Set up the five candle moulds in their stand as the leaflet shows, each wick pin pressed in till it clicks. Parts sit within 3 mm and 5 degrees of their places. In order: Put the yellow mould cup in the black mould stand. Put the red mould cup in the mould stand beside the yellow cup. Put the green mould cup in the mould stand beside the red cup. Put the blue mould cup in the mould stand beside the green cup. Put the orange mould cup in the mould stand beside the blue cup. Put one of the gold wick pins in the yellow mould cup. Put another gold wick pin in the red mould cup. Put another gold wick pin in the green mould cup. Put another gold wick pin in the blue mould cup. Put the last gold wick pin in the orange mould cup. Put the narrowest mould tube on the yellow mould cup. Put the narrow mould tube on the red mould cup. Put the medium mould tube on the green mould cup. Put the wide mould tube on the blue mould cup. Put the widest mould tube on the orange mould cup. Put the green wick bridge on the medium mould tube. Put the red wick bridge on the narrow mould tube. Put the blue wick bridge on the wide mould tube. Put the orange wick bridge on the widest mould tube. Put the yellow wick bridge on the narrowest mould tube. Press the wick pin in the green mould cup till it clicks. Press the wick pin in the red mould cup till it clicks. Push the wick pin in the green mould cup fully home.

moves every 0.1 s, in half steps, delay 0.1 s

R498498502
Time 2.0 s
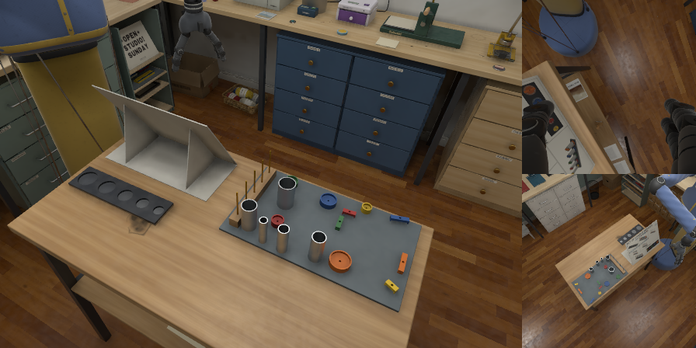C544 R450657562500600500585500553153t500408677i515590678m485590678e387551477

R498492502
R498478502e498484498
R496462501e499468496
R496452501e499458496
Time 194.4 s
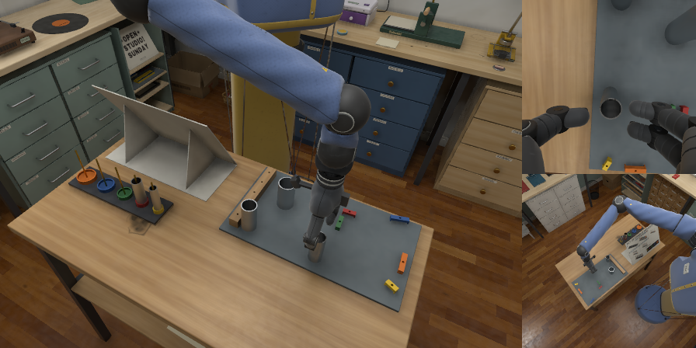C544 R544682392500600500545500589050t500463660i515535661m485535660e451553430

R504534503
R502548502e514526500
R502554502
R502552502
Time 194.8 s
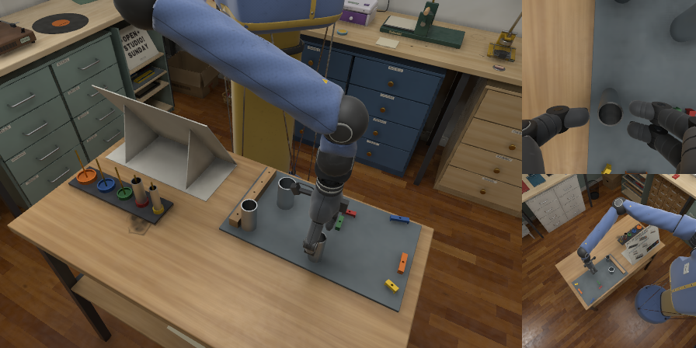C544 R544689392500600500545500589050t500463660i515535661m485535660e453556430

R499544504
R500530502
R501522504
R501510504
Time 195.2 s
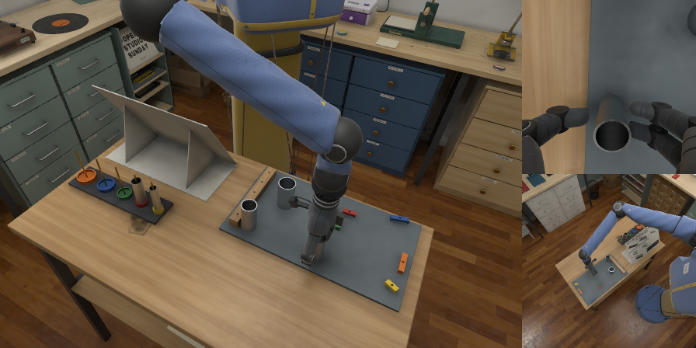C544 R544700392500600500545500589050t500463660i515535661m485535660e455563431

R502500502
hold
hold
Rt500505499i500496499m500495500
hold
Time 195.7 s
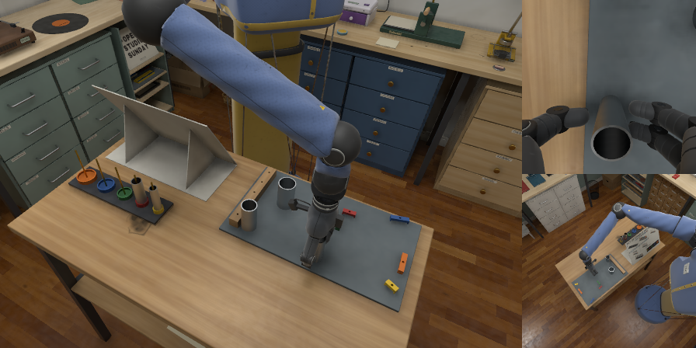C544 R544701392500600500545500589049t500463660i515535661m485535660e455564431

Ri500496499m500495500
Rt500505500i500495500m500495500
Rt500506500i500495500m500495500
Ri500495500m500495500
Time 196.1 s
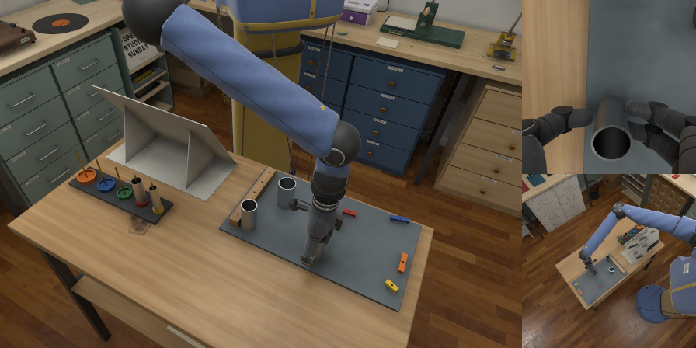C544 R544701392500600500545500589037t500470659i515529660m485529660e455564431

Ri500495500m500495500
Rt500497500i500495500m500499500
Ri500495500m500500499
Ri500495500
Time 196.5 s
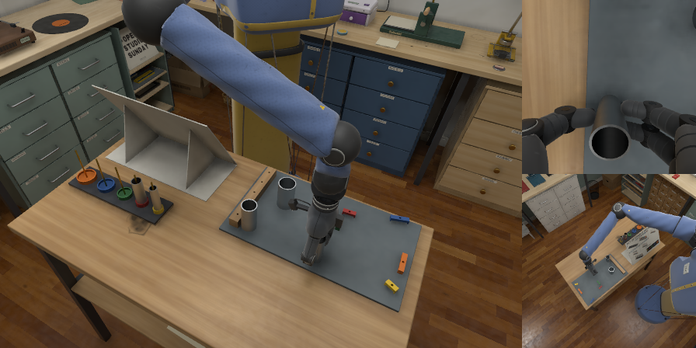C544 R544701392500600500545500589032t500471659i515523660m485526661e455564431

Ri500499500
Rt500506498i500498499m500496499
Rt500509497i500496498m500493498
hold
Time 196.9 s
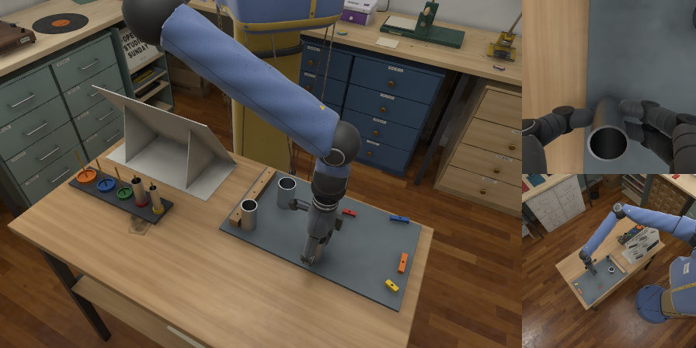C544 R544701392500600500545500589030t500471658i515521660m485525660e455564431

R501494504t500508497i500494497m500493498
R501478504t500509496i500493496m500492497
R499456504i500492496m500491496
R489434507t500510496i500490496m500490496
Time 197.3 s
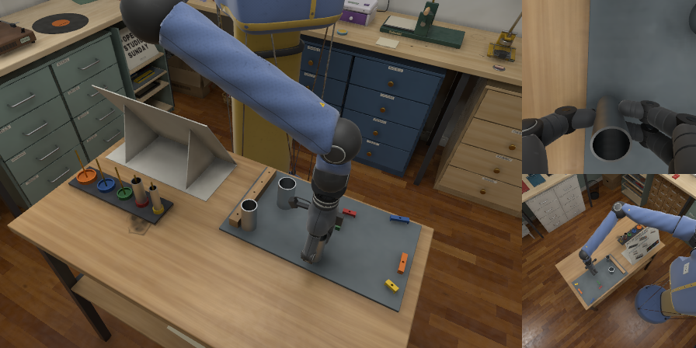C544 R544698392500600500545500589028t500473658i515521660m485525660e455563431

R476422511t500511496m500489496e465454501
R455422518t500512495i500489495m500488495
R438430528t500514494i500488494m500487494
R421446533i500487494m500486494
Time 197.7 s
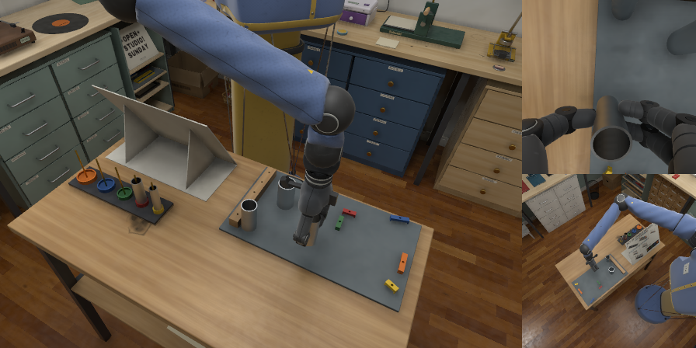C544 R536683395501600499545500589027t500473658i515521660m485525660e445553431

R412460534
R408472536e412482526
R406480537e411484530
R406484537e410490536
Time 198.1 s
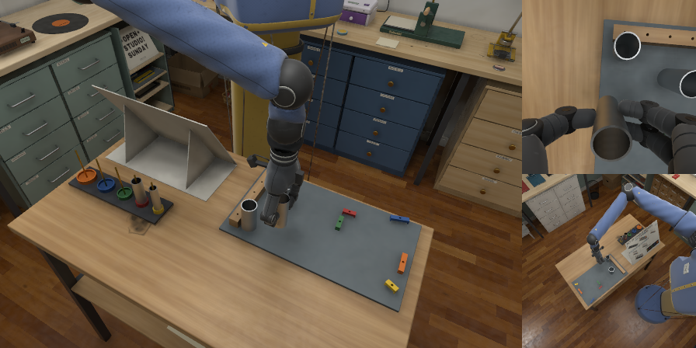C544 R516675402501600499545500589027t500473658i515521660m485525660e425547437

R406486539e410492540
R404486539
R404484537
R406484537
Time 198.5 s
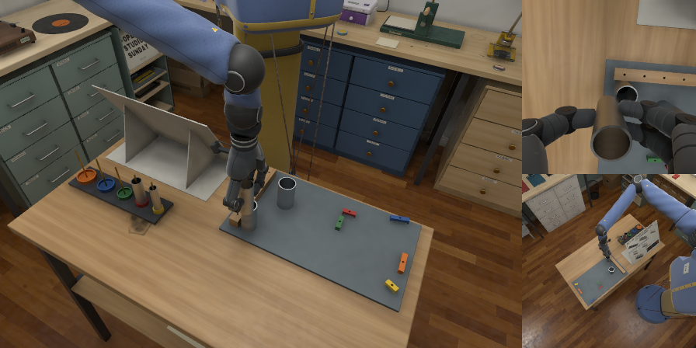C544 R495672410501600499545500589027t500473658i515521660m485525660e404544446

R406484537
R406486537e421492560
R406486539
R408484540
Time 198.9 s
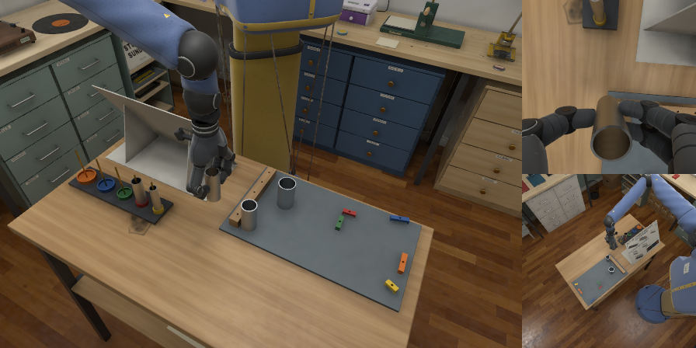C544 R473669418501600499545500589027t500473658i515521660m485525660e384543460

R406486537
R406486537
R406484537
R406484537e432502585
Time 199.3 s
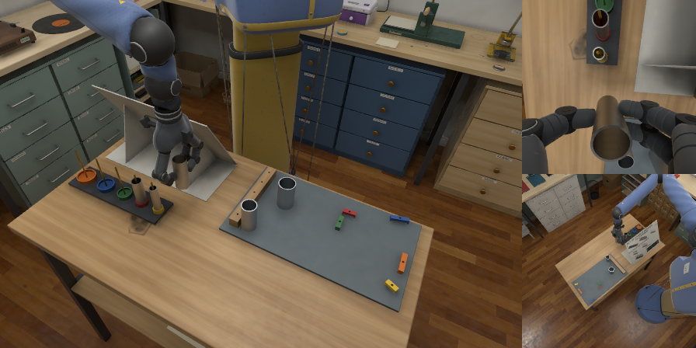C544 R451667426501600500545500589027t500473658i515521660m485525660e366544477

R406486539e440504586
R406486537e441508589
R406486537
R406484537
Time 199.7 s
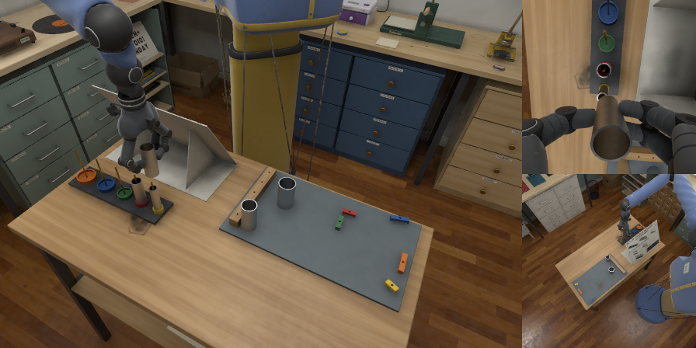C544 R430664434501600500545500589027t500473658i515521660m485525660e351545497

R406486539
R412490536
R421498533
R444516523
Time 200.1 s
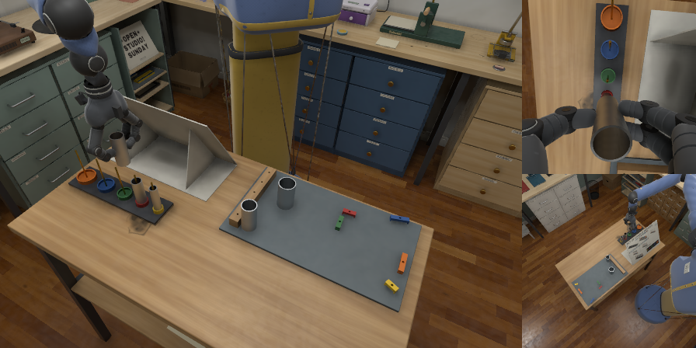C544 R409662442501600500545500589027t500473658i515521660m485525660e341548518

R470526512
R489518507
hold
hold
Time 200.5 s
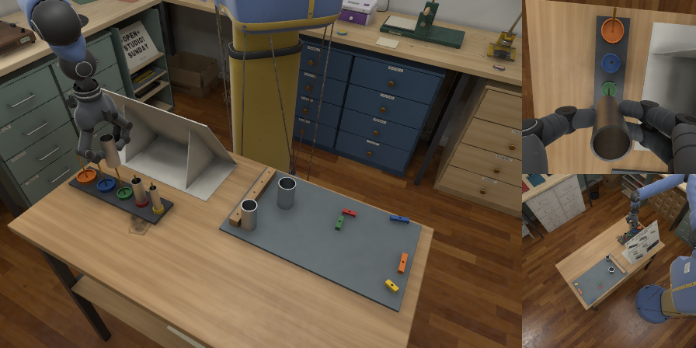C544 R402667444501600500545500589027t500473658i515521660m485525660e339550525

Rt500514495i500487493m500485493
hold
hold
R502506500502500500500
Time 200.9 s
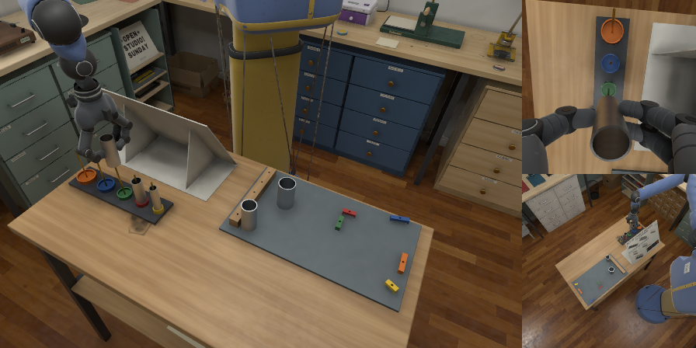C544 R402666445500600500545500589027t500473658i515521660m485524660e338550526

R502516500506500499500
R502522502506500499500
R502530502
R502544502502500500500
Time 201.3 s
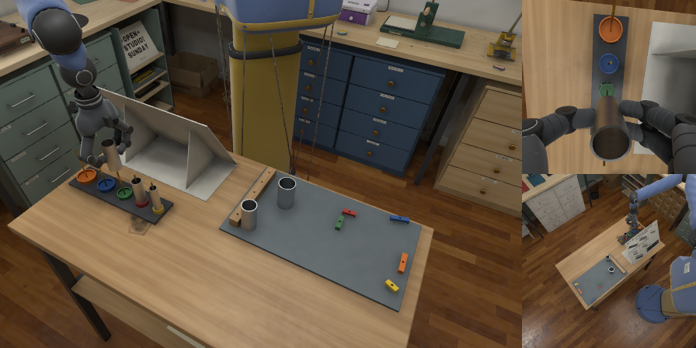C544 R403671444501600504545496589027t500473658i515521660m485524660e340549522

R502556502
R501566504
R501568504
R502556502
